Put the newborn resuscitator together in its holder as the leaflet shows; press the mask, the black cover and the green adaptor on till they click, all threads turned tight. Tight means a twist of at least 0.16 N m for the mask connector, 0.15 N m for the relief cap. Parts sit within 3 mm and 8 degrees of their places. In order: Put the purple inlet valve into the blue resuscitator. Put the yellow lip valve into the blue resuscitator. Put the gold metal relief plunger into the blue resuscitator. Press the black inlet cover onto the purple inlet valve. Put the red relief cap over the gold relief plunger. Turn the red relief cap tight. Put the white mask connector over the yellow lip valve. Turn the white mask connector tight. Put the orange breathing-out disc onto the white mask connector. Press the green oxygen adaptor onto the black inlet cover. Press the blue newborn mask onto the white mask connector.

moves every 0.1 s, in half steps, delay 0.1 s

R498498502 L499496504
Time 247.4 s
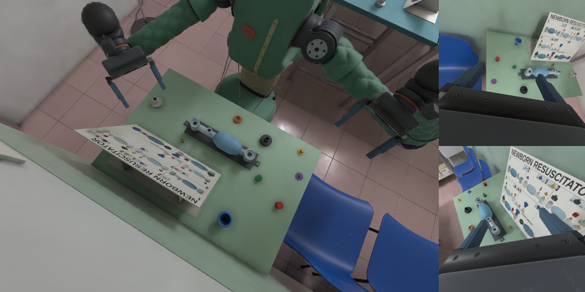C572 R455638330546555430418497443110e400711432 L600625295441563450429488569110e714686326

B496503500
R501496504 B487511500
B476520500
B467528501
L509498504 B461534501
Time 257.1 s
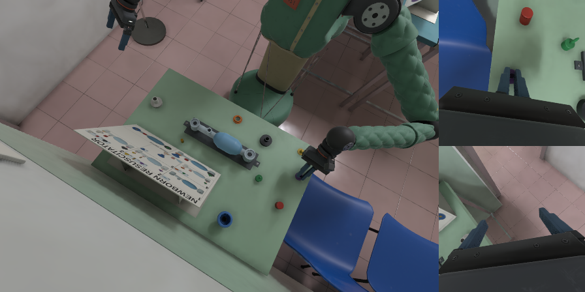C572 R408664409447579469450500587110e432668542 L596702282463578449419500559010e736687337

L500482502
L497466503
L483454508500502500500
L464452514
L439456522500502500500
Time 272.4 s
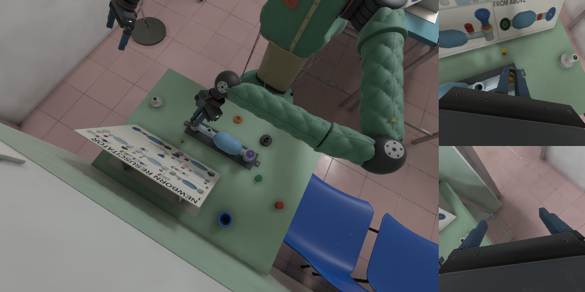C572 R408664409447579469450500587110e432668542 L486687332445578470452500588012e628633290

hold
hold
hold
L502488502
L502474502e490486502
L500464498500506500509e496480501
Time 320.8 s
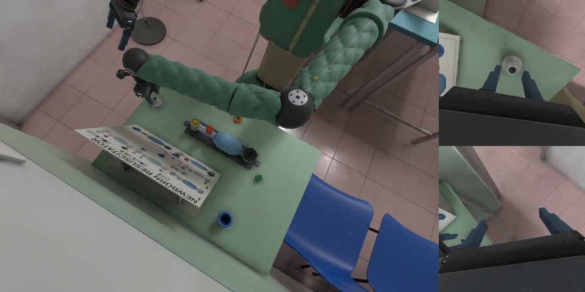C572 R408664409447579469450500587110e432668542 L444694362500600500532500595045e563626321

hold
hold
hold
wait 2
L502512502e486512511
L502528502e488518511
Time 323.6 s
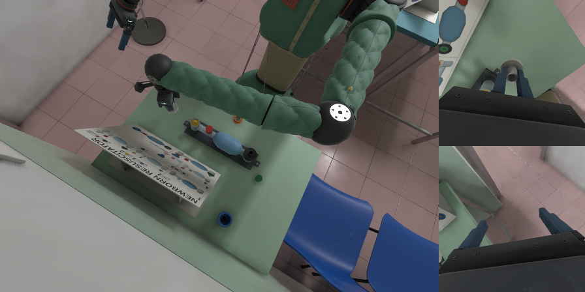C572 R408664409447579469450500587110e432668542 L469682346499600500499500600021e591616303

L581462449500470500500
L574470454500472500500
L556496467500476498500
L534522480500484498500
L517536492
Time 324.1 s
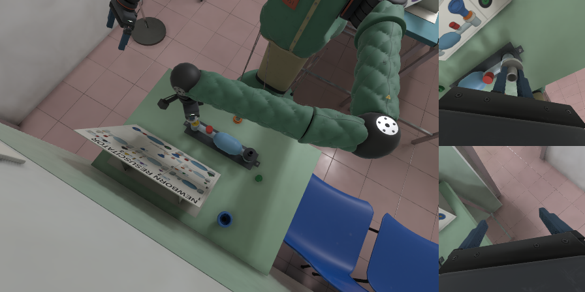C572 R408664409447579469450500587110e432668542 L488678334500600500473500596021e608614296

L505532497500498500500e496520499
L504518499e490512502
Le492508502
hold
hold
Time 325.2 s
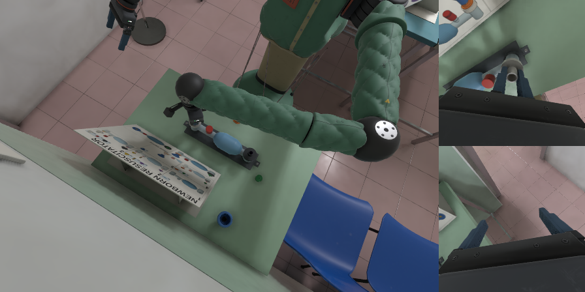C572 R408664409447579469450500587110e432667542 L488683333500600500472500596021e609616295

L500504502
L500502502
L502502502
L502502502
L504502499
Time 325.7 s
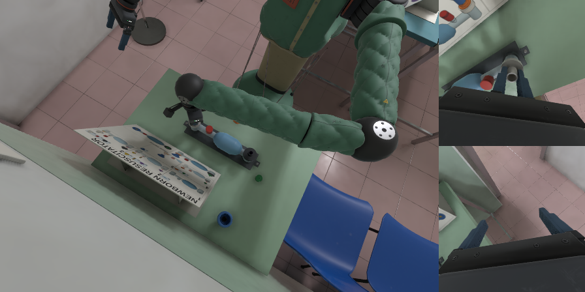C572 R408664409447579469450500587110e432667542 L488684334500600500472500596021e608617296

L504508499
hold
L502498500
hold
hold
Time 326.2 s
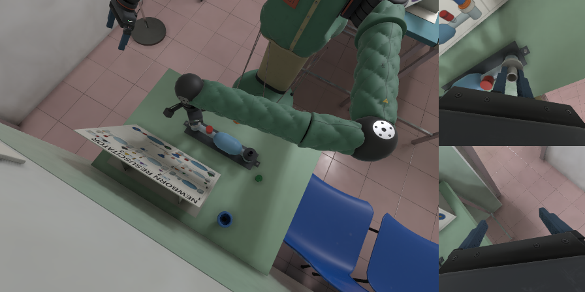C572 R408664409447579469450500587110e432668542 L488684333500600500472500596021e608617296

L504498501
hold
hold
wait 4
L504496499
L504498499
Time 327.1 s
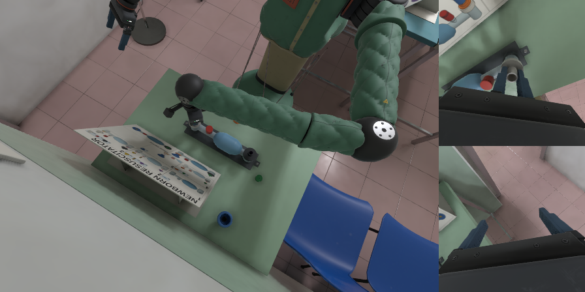C572 R408664409447579469450500587110e432667542 L488684333500600500472500596021e608617296

L504500501
L504502501
L502504502
L502504502
hold
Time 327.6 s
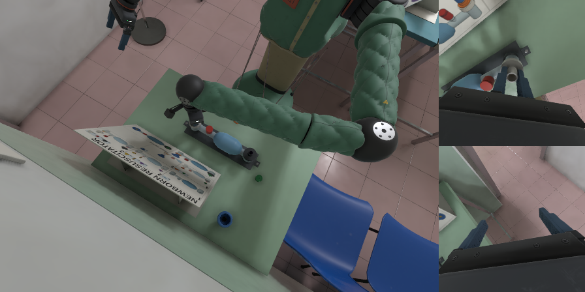C572 R408664409447579469450500587110e432667542 L488686333500600500472500596021e608618295

hold
hold
hold
hold
L504500499
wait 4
L502502502500508500500
L502504502500542500500
L502504502500580500500
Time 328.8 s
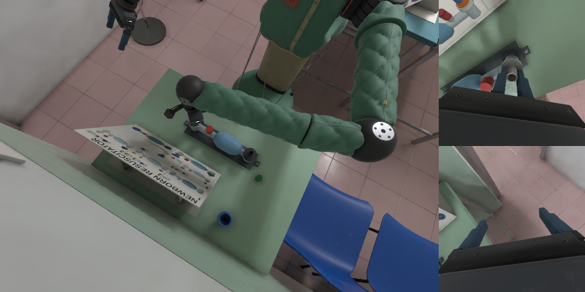C572 R408664409447579469450500587110e432667542 L488686333500600500484500599021e608618295

L502504500500598500500
L502504500500600500500
L502504502500600500500e494512501
L502504502500600500500
L502504502500602500500
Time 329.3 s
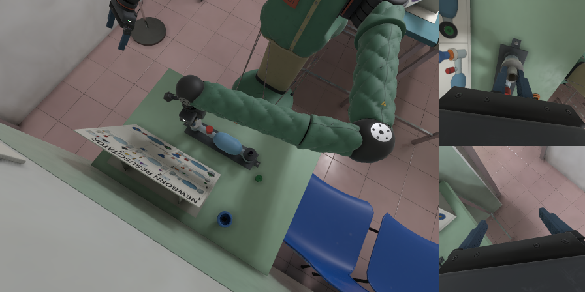C572 R408664409447579469450500587110e432667542 L488686333500600500563500578021e608620295

L502504502500602500500
L502504500500600500500e492510502
Re499508494 L502504500500600500500
L502504502500602500500e489508505
Re498516490 L502504502500600500500
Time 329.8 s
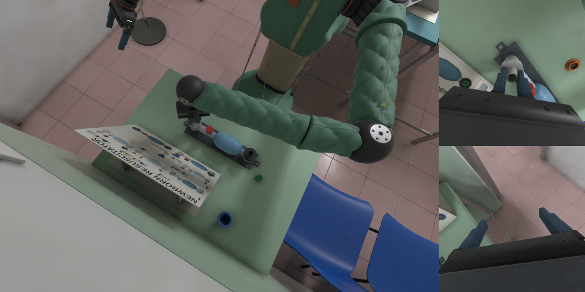C572 R408664409447579469450500587110e432668542 L488686333500600500600500494021e609621295

L502504502502600500500
L504504501500602500500
L504504501500602500500
L504504501500602498500
L504504501500602500500
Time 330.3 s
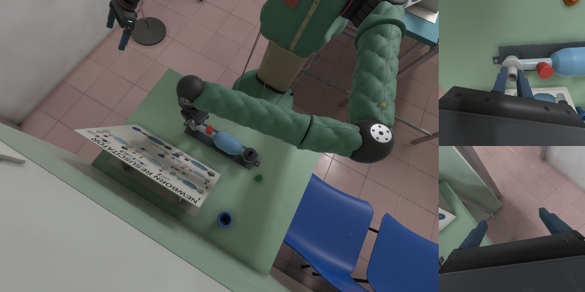C572 R408664409447579469450500587110e432667542 L488686333500600500554500416021e609621295

L504504501500592500510
L504504501500560498500
hold
hold
L502494502500492502500
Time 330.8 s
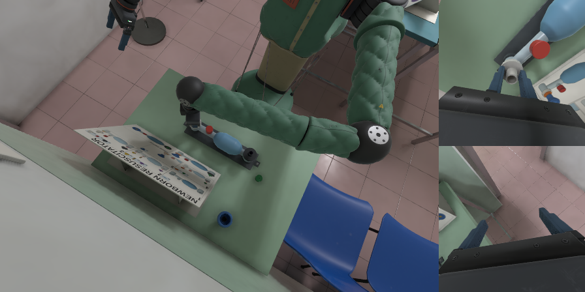C572 R408664409447579469450500587110e432667542 L488687333500600500502500400031e609622295

L502494502500456502500
L502496502500416500500
L502498502500396500500
L502498500500390500500e487496505
Re500510492 L502498500500392500500
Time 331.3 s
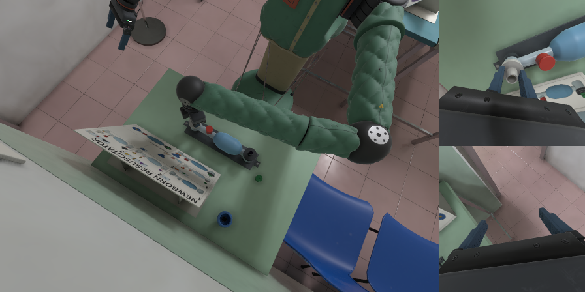C572 R408664409447579469450500587110e432668542 L488687333500600500561500421031e609621295

L502496502500394500500e492506502
Re501502494 L502496502500392500500
L504500501500392500500e490508502
Re500516490 L502498500500392500500
L502496500498392500500e489496505
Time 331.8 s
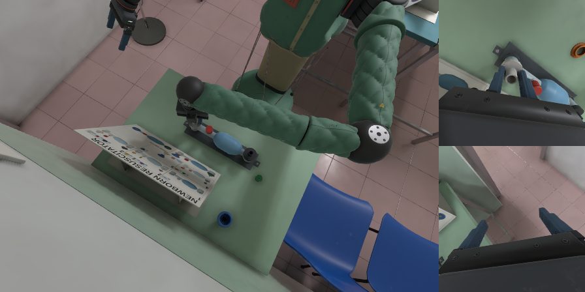C572 R408663409447579469450500587110e433666543 L488686333501600500600499509031e609620295

L502502502500392500500
L502494502500394502500
L504496501500392502500
L504496499500394500500
L502496500500394500500
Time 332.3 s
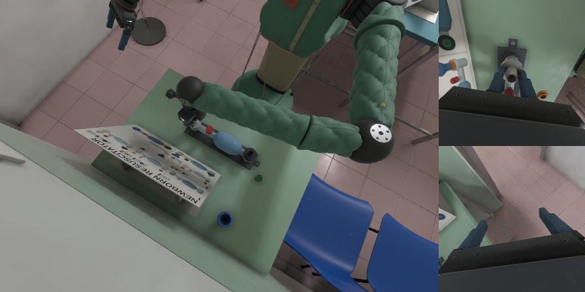C572 R408664409447579469450500587110e432668542 L488687333500600500545500589031e609620295

L502498502500392500500e485494506
Re500504492 L502498502500394500500
L502496502498394500500
L502496502498392500500
L502498500500392500500
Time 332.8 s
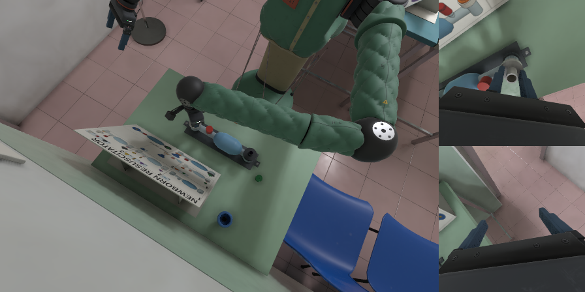C572 R408664409447579469450500587110e432667542 L488687333500600500448500585031e608617296

L502496500500392500500
L504498499500390500500
L504498501500392500500
L502496502500394500500
L502496502500392500500
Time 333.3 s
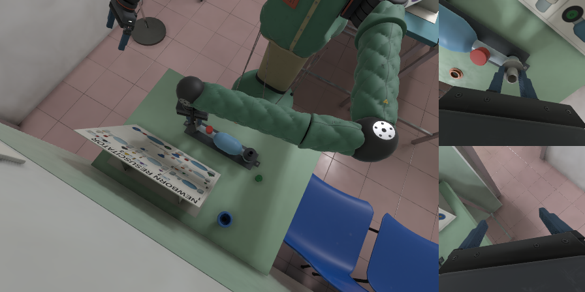C572 R408664409447579469450500587110e432667542 L488687333500600500400500501031e608617296

L502498500500400500500
L502498500500436500500
L502496502
hold
L504496501500500500469
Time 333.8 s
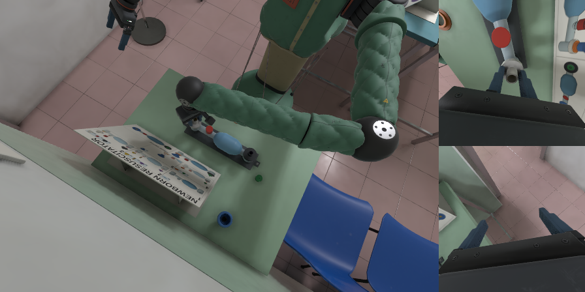C572 R408664409447579469450500587110e432667542 L488687333500600500416500446031e608616296

hold
hold
hold
hold
hold
L502498502500508500500
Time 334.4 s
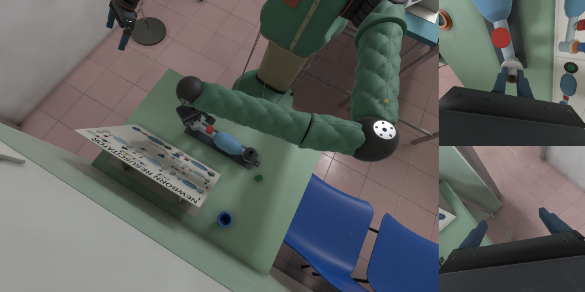C572 R408664409447579469450500587110e432667542 L488687333500600500416501446020e608616296

L502498502500544500500e490506502
L502498502500586500500
L502498502500606502500
L502498500500608502500
L502498500500606500500
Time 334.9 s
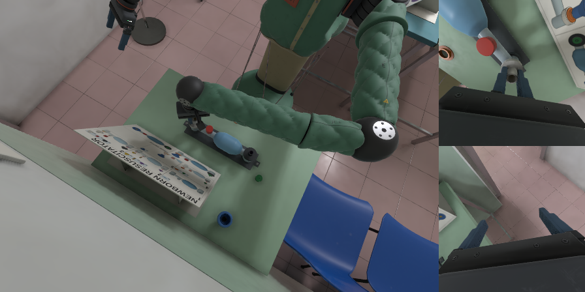C572 R408664409447579469450500587110e433667543 L488687333500600500400500506020e608617295

L502498502500606500500e489506505
L502498502500608502500
L502498502500606500500
L504498501500608500500
L504498501500608502500
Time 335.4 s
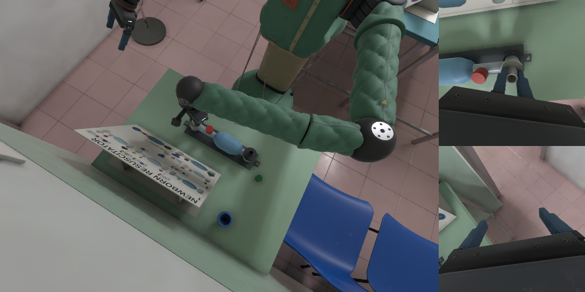C572 R408664409447579469450500587110e432668542 L488687333500600500452501588020e608619295

L504498499500606500500
L502498502500606500500e492510502
L502498502502608500500
L502498502500606500500
L502498502500606500500
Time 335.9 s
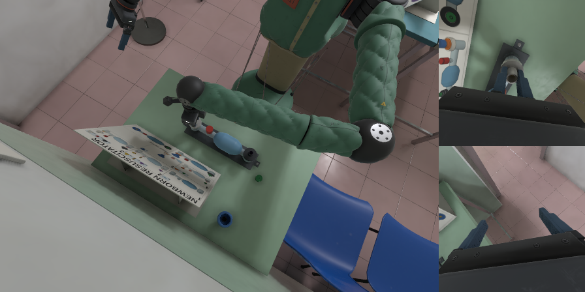C572 R408664409447579469450500587110e432667542 L488687333500600500558500582020e609620295

L502498500500606500500e492508502
Re500508490 L502498500500610500500
L504498501500606500500e487506505
Re498516490 L504498501500606498500
L502498500500606498500
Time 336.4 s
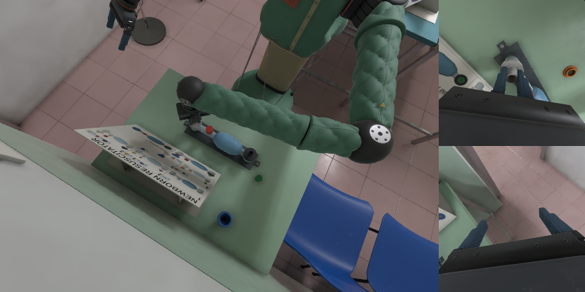C572 R408664409447579469450500587110e432668542 L488687333500600500600500504020e609620295

L502498502500606500500
L504498501500606500500
L504498501500606500500
L502498500500608500500
L502498500500608500500
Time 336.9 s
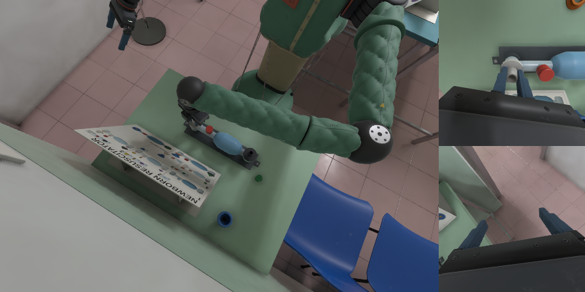C572 R408664409447579469450500587110e432667542 L488687333500600500557500418020e609622295

L502498502500600500500
L502498502498564500500
L502498502500522500500
hold
hold
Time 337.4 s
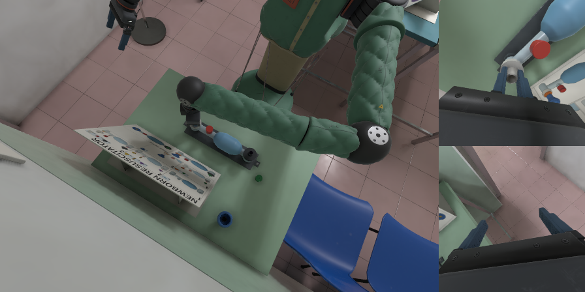C572 R408664409447579469450500587110e432667542 L488687333500600500502500400020e609623295

L502498502500500500511
hold
hold
L504496499
L504496499500492500500
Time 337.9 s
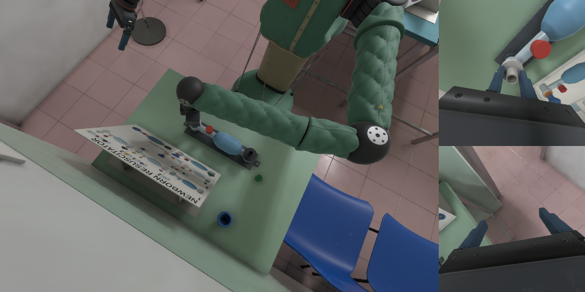C572 R408664409447579469450500587110e432667542 L488687333500600500502500400031e609623295

L502496500500454500500
L502496502498414500500e487496505
Re500508492 L502496502498398500500
L502496502500394500500
L502496500500392502500
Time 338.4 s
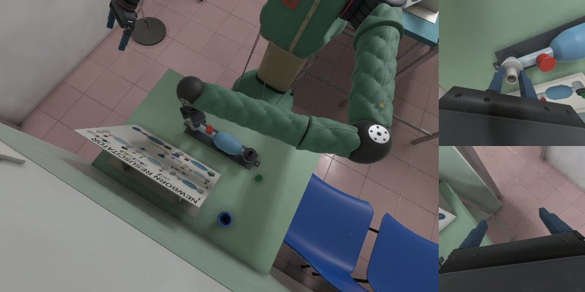C572 R408663409447579469450500587110e432667542 L488687333500600500569500427031e608620295

L504502501500394502500
L502496500500392500500
L502496500500392500500
L502496502500392500500
L502496502500394500500
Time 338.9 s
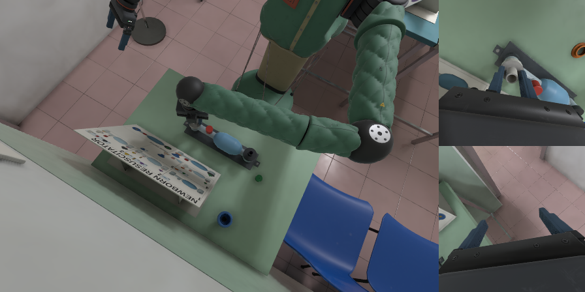C572 R408664409447579469450500587110e432667542 L488687333500600500600500509031e609621295

L502496502500392500500
L504498501500392502500
L504498501500394502500e494500501
Re500512490 L502498500500394500500
L502496500500394500500
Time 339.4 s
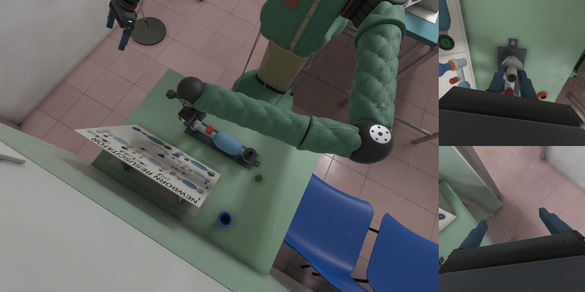C572 R408663409447579469450500587110e433667543 L488687333500600500544500590031e609620295

L502500502500394500500e487500505
L502496502500392500500
L502496502500392500500
L504496499500394500500
L502496500500392500500
